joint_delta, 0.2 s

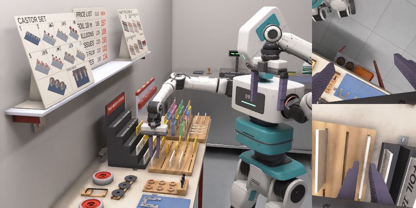R joints 99 36 -112 80 -80 75 -10, 540 -234 57, 0 0 -100, 78 -63 0, 22. L joints 163 49 -122 93 -44 115 -139, 330 300 444, 0 0 -100, 0 100 0, 128. Torso joints 383. Base. Camera 1277 1258 807, -43 -86 -27, -89 45 -1

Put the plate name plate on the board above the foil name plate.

R500500500500500500500478 B500500500
